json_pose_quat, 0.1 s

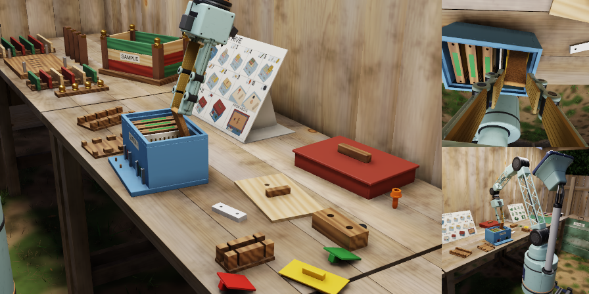R 420 -418 203, -30 20 -93, -66 -75 6, 45. Base. Camera -807 -1092 634, 84 39 -37, 42 -91 0
{"arm": {"position": [0.420, -0.418, 0.203], "rotation": [0.038, -0.918, 0.352, 0.178], "gripper": 0.045}, "base": [0.000, 0.000, 0.000]}

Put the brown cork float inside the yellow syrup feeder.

{"arm": {"position": [0.419, -0.419, 0.169], "rotation": [0.037, -0.919, 0.353, 0.173], "gripper": 0.042}}
